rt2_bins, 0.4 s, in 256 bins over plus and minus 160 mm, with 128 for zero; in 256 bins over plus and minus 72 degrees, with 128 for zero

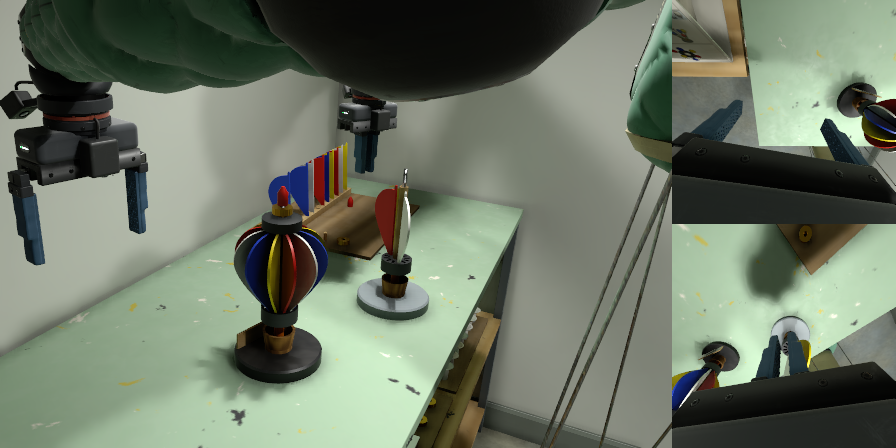R 629 14 248, -1 0 -100, -24 -97 0, 12. L 579 623 291, 0 0 -100, 0 -100 0, 110. Base. Camera 15 947 547, 55 -76 -35, -80 -60 6

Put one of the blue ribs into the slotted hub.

0 210 110 120 128 130 143 218 129 128 128 128 128 128 0 128 128 128
